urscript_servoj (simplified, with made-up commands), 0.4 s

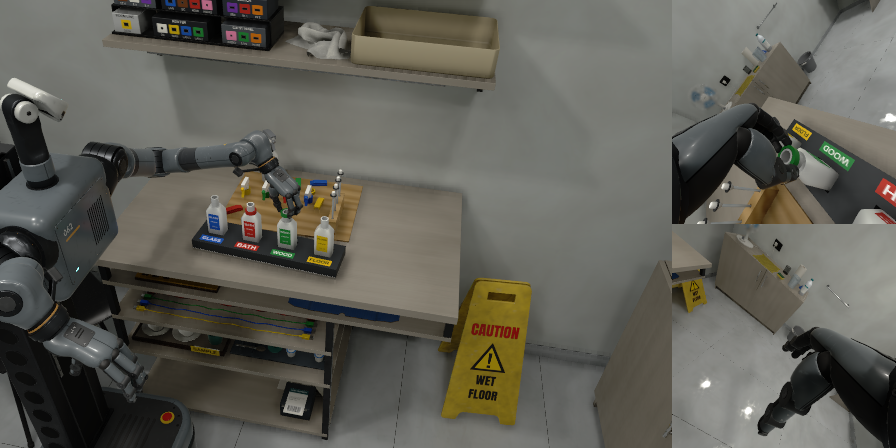R joints -32 78 67 135 92 -89 28, 390 -409 1210, 0 0 -100, 100 0 0, 96, tips 17 -13 122, 29 106 123, 6 107 125, -18 107 121. L joints -5 58 14 120 66 -71 -10, 516 407 1000, 9 7 -99, -89 45 -6, 28, tips 17 -21 124, 25 -65 125, 6 -66 124, -13 -42 56. Torso joints 679. Base. Camera 858 -987 2051, -11 79 -61, 99 16 4
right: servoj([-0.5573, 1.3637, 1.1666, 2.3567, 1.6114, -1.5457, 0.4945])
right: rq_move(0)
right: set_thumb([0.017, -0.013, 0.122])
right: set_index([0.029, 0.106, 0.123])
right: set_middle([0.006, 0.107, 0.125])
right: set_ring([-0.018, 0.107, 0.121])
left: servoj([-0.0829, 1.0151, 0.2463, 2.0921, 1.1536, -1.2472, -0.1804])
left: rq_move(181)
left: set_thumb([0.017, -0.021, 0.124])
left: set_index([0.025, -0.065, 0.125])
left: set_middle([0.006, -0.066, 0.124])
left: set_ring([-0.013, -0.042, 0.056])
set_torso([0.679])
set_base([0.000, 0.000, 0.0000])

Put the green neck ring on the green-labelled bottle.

right: servoj([-0.5573, 1.3624, 1.1673, 2.3573, 1.6113, -1.5460, 0.4941])
left: servoj([-0.0922, 1.0066, 0.2320, 2.0881, 1.1341, -1.2292, -0.1904])
left: rq_move(220)
left: set_thumb([0.018, -0.035, 0.121])
left: set_index([0.024, -0.058, 0.123])
left: set_middle([0.006, -0.060, 0.122])
set_base([0.000, 0.000, -0.0002])
